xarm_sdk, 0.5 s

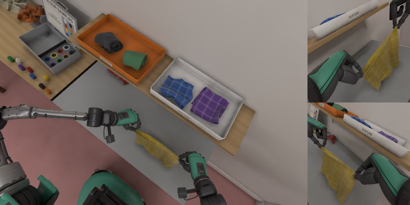R 488 -123 257, 4 36 -93, 89 42 20, 0, tips 15 40 125, 17 51 125, 6 45 63, -10 43 56, -22 42 51. L 483 116 215, 4 -35 -93, -89 41 -19, 0, tips 16 -40 123, 16 -54 124, 7 -45 63, -10 -43 56, -22 -42 51. Base. Camera 322 3 978, 38 15 -91, 58 -81 11
right.set_servo_cartesian([487.6, -123.4, 257.2, 167.9, -17.8, 119.1])
right.set_gripper_position(0)
right.move_thumb(15.0, 39.9, 125.0)
right.move_index(16.7, 50.7, 125.4)
right.move_middle(6.2, 44.7, 63.1)
right.move_ring(-10.1, 42.5, 56.0)
right.move_little(-21.9, 41.9, 51.0)
left.set_servo_cartesian([483.5, 116.0, 215.0, -168.6, -17.6, -117.9])
left.set_gripper_position(0)
left.move_thumb(15.7, -40.2, 122.9)
left.move_index(16.4, -54.5, 124.4)
left.move_middle(6.8, -44.9, 62.6)
left.move_ring(-10.0, -43.1, 56.2)
left.move_little(-22.1, -42.2, 51.4)
base.move(0.0, 0.0, 0.0)

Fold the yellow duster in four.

right.set_servo_cartesian([527.3, -123.6, 232.9, 162.8, -17.0, 120.7])
right.move_thumb(19.0, 71.6, 110.3)
right.move_index(23.0, 21.0, 109.8)
right.move_middle(6.2, 44.4, 63.1)
right.move_ring(-10.6, 42.0, 56.6)
right.move_little(-21.5, 41.9, 51.0)
left.set_servo_cartesian([523.1, 115.1, 191.7, -163.1, -17.0, -119.7])
left.move_thumb(18.7, -63.3, 112.3)
left.move_index(21.4, -30.5, 112.2)
left.move_ring(-10.2, -42.6, 56.6)
left.move_little(-21.4, -41.7, 52.2)
